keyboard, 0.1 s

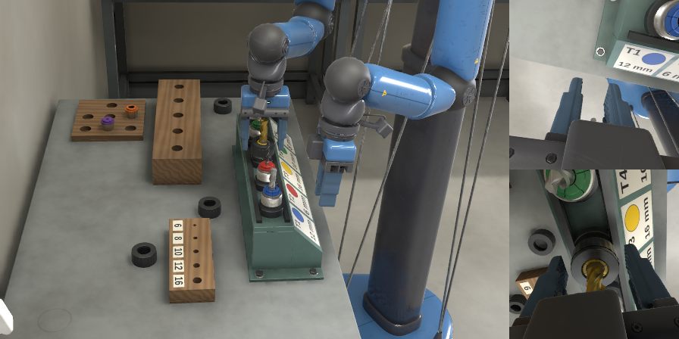R 46 784 1314, 0 100 0, 100 0 4, 64. L 155 750 1081, -8 99 -7, -12 6 99, 26. Base. Camera 947, 2 54 84, 100 -4 0

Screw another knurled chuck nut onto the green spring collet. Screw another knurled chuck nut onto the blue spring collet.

R> a1 r11 s1 k3 q1 j1
